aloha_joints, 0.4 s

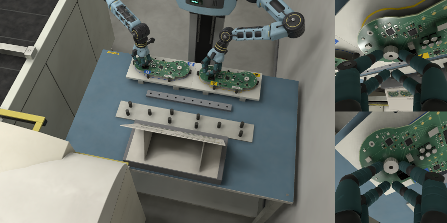R joints 66 73 -79 126 71 -84 -4, 393 -278 79, 8 -6 -100, 54 84 -1, 22, tips 18 -19 131, 19 19 131, -19 9 127, -19 -9 127. L joints 94 50 -119 139 40 -58 -17, 385 82 87, 45 -28 -85, 53 85 0, 22, tips 19 19 131, 19 -20 131, -19 -9 128, -19 9 129. Torso joints 738. Base. Camera 1472 163 1526, -49 -14 -86, -23 97 -3
[1.642, 0.877, -2.070, 2.434, 0.691, -1.020, -0.295, 0.20, 0.019, 0.019, 0.131, 0.019, -0.020, 0.131, -0.019, -0.009, 0.128, -0.019, 0.009, 0.129, 1.146, 1.270, -1.387, 2.198, 1.239, -1.462, -0.062, 0.20, 0.018, -0.019, 0.131, 0.019, 0.019, 0.131, -0.019, 0.009, 0.127, -0.019, -0.009, 0.127, 0.738, 0.000, 0.000, 0.000]

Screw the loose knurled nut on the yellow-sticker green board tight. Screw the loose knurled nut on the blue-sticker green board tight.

[1.631, 0.805, -1.998, 2.430, 0.759, -1.188, -0.098, 0.27, 0.019, 0.023, 0.131, 0.019, -0.023, 0.131, -0.019, -0.022, 0.131, -0.019, 0.021, 0.131, 1.165, 1.280, -1.376, 2.210, 1.265, -1.464, -0.248, 0.28, 0.018, -0.023, 0.131, 0.019, 0.024, 0.131, -0.019, 0.022, 0.130, -0.019, -0.022, 0.131, 0.738, 0.000, 0.000, 0.000]
